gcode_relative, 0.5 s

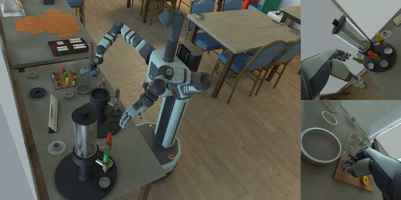R 473 -386 771, 1 1 -100, 94 -34 1, 8, tips 13 29 105, 20 49 105, 6 51 106, -8 34 51. L 501 399 1140, 0 -1 -100, -100 -6 0, 81, tips 13 10 103, 18 -89 104, 3 -89 105, -11 -90 102. Base. Camera 890 1030 1939, -45 -60 -66, -87 47 16

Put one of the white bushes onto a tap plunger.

T1 G91 G1 X-0.7 Y-2.5 Z47.3 A-0.4 B0.3 C0.8 S0.0
T1 M100 (index) -0.1 0.9 -0.7
T1 M100 (ring) 0.0 0.0 -1.9
